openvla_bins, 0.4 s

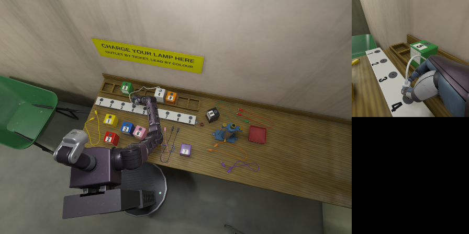R -318 -100 1443, -58 52 62, -40 -85 34, 2, tips 13 29 104, 13 50 105, 6 37 53, -9 36 47, -18 35 43. Base. Camera 1387, -1 -37 -93

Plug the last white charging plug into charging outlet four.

128 129 134 126 128 129 0 128 128 128 128 128 128 128 128 128 128 128 128 128 128 128 128 128 128
